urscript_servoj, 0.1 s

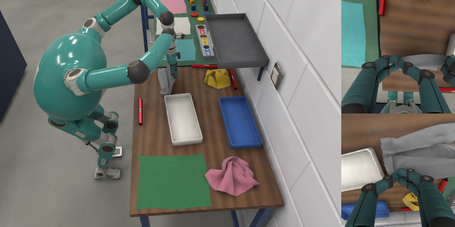R joints 136 54 -88 94 107 -86 -17, 535 -71 118, 11 0 -99, 9 100 1, 0, tips 0 -7 144, 12 6 145, -12 7 145. L joints 141 53 -92 92 -69 85 -23, 534 67 136, 11 0 -99, 1 -100 0, 0, tips 0 6 144, 12 -7 145, -12 -7 145. Torso joints 367. Base. Camera 460 -1210 1045, 3 68 -74, 100 -6 -1
servoj([2.3806, 0.9440, -1.5375, 1.6392, 1.8631, -1.5004, -0.2981]) # right
rq_move(255) # right
set_thumb([0.000, -0.007, 0.144]) # right
set_index([0.012, 0.006, 0.145]) # right
set_middle([-0.012, 0.007, 0.145]) # right
servoj([2.4610, 0.9321, -1.6040, 1.6095, -1.2124, 1.4841, -0.3964]) # left
rq_move(255) # left
set_thumb([0.000, 0.006, 0.144]) # left
set_index([0.012, -0.007, 0.145]) # left
set_middle([-0.012, -0.007, 0.145]) # left
set_torso([0.367])
set_base([0.000, 0.000, 0.0000])

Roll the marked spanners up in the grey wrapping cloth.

servoj([2.3915, 0.9662, -1.5247, 1.7060, 1.8633, -1.5005, -0.2664]) # right
set_thumb([0.000, -0.005, 0.143]) # right
set_index([0.012, 0.004, 0.144]) # right
set_middle([-0.012, 0.004, 0.144]) # right
servoj([2.4764, 0.9625, -1.5931, 1.6865, -1.2109, 1.4816, -0.3540]) # left
set_thumb([0.000, 0.004, 0.143]) # left
set_index([0.012, -0.004, 0.144]) # left
set_middle([-0.012, -0.005, 0.145]) # left
